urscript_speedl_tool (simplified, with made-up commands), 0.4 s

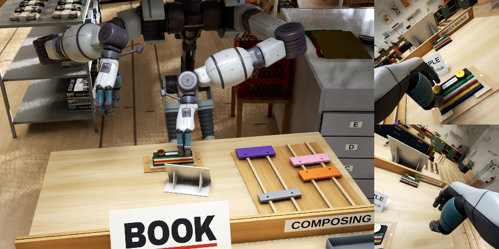R -282 747 1418, 0 100 -1, -28 -1 -96, 42, tips 21 27 154, 34 89 155, 9 89 155. L -26 947 1452, 0 100 -5, -2 5 100, 38, tips 22 -29 153, 33 -87 154, 9 -88 154. Base. Camera 1022, -1 50 86, 100 2 0

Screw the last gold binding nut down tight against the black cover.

right: speedl(in_tool([0.000, 0.000, 0.000, 0.00, 0.00, 0.00]), a=5)
right: rq_move(165)
right: set_thumb([0.000, 0.000, 0.000])
right: set_index([0.000, 0.000, 0.000])
right: set_middle([0.000, 0.000, 0.000])
left: speedl(in_tool([-0.022, 0.033, -0.127, 0.00, 0.00, 0.00]), a=5)
left: rq_move(165)
left: set_thumb([0.000, 0.000, 0.000])
left: set_index([0.000, 0.000, 0.000])
left: set_middle([0.000, 0.000, 0.000])
set_base([0.000, 0.000, 0.000])
